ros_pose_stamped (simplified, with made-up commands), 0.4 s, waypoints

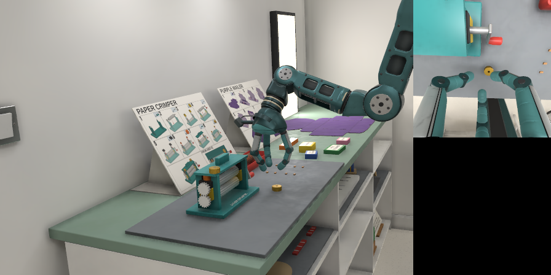R 453 -116 952, 0 1 -100, -82 -58 0, 37, tips 0 -27 153, 24 14 152, -23 13 153. Base. Camera 560 1089 1277, 6 -98 -19, -100 -4 -7
pose: {position: {x: 0.4529, y: -0.1165, z: 0.9517}, orientation: {x: -0.889, y: 0.459, z: 0.001, w: 0.003}}
gripper: {position: 0.0373}
thumb: {thumb_x: 0.0000, thumb_y: -0.0268, thumb_z: 0.1528}
index: {index_x: 0.0235, index_y: 0.0136, index_z: 0.1525}
middle: {middle_x: -0.0233, middle_y: 0.0135, middle_z: 0.1525}
base: {forward: 0.0000, left: 0.0000, turn_left: 0.000}

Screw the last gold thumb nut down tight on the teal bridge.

pose: {position: {x: 0.4376, y: -0.1302, z: 0.9018}, orientation: {x: -0.881, y: 0.473, z: 0.001, w: -0.004}}
gripper: {position: 0.0376}
thumb: {thumb_x: 0.0000, thumb_y: -0.0270, thumb_z: 0.1529}
index: {index_x: 0.0239, index_y: 0.0136, index_z: 0.1526}
middle: {middle_x: -0.0234, middle_y: 0.0139, middle_z: 0.1526}
